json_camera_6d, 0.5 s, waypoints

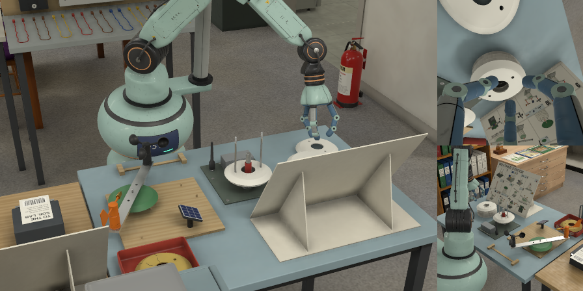R 303 -36 1792, 12 97 20, 60 9 -79, 42, tips 0 -29 146, 25 14 146, -25 15 146. Base. Camera 979, 0 -87 -49
{"arm": {"position": [0.303, -0.036, 1.792], "rotation": [0.789, -0.214, 0.576, 0.603, 0.090, -0.792], "gripper": 0.042, "thumb": [0.000, -0.029, 0.146], "index": [0.025, 0.014, 0.146], "middle": [-0.025, 0.015, 0.146]}, "base": [0.000, 0.000, 0.000]}

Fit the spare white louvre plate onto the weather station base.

{"arm": {"position": [0.332, -0.044, 1.902], "rotation": [0.927, -0.190, 0.324, 0.346, 0.096, -0.933], "gripper": 0.042, "thumb": [0.000, -0.029, 0.147], "index": [0.024, 0.014, 0.146], "middle": [-0.024, 0.014, 0.146]}, "base": [0.000, 0.000, 0.000]}
